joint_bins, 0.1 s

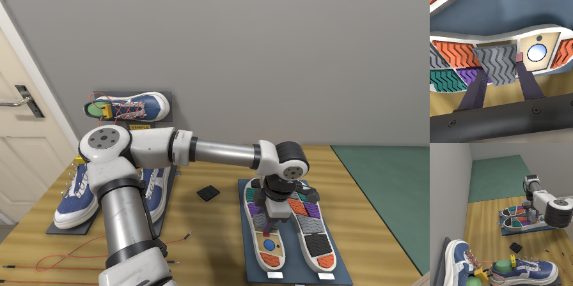R joints -12 101 88 130 80 89 -6, 462 -280 869, 3 7 -100, -93 37 0, 45. Torso joints 568. Base. Camera 249 -35 1372, 72 -32 -62, -40 -91 0

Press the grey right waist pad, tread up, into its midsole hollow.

128 128 128 128 128 128 128 98 128 128 128 128
